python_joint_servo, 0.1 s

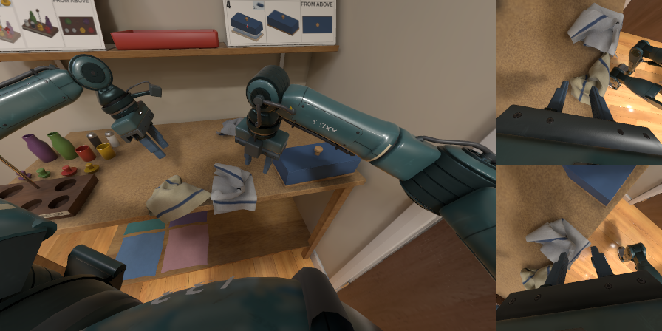R joints 86 -3 -73 83 -105 100 -87, 437 114 181, 17 11 -98, -16 -98 -13, 44. L joints 92 88 -78 109 106 -88 -37, 395 388 197, 18 -28 -94, -87 -50 -1, 41. Torso joints 299. Base. Head 19 41. Camera 109 27 475, 71 24 -66, 32 -95 0
right.servo_j([1.505, -0.054, -1.271, 1.457, -1.835, 1.741, -1.521])
right.gripper.move(0.044)
left.servo_j([1.614, 1.533, -1.358, 1.909, 1.856, -1.530, -0.641])
left.gripper.move(0.041)
torso.move(0.299)
base.move(0.000, 0.000, 0.000)
head.move(0.330, 0.722)

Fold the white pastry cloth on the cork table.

right.servo_j([1.479, -0.075, -1.273, 1.430, -1.833, 1.729, -1.453])
left.servo_j([1.614, 1.533, -1.358, 1.909, 1.855, -1.531, -0.640])
